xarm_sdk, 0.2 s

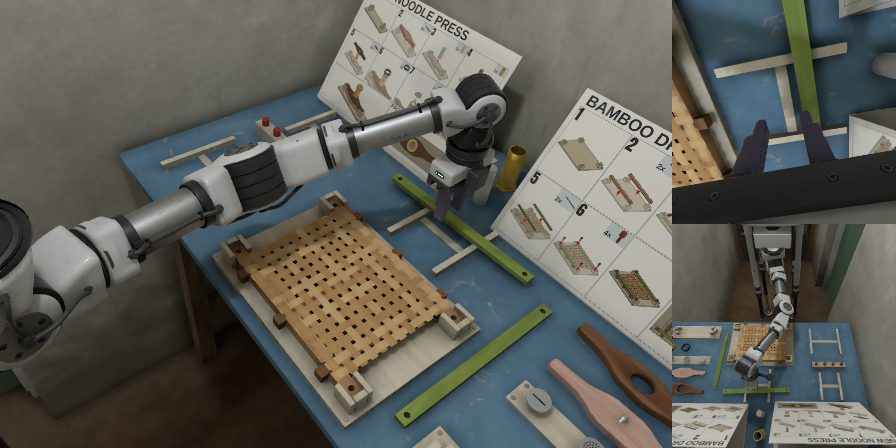R 922 -69 77, 0 0 -100, 100 4 0, 36. Base. Camera 294 -483 739, 46 53 -71, 79 -61 7
arm.set_servo_cartesian([922.2, -68.9, 77.0, 179.9, 0.1, 92.5])
arm.set_gripper_position(279)
base.move(0.0, 0.0, 0.0)

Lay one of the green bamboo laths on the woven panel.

arm.set_servo_cartesian([921.7, -69.1, 77.8, 179.8, 0.1, 92.5])
base.move(30.7, -2.9, 0.0)
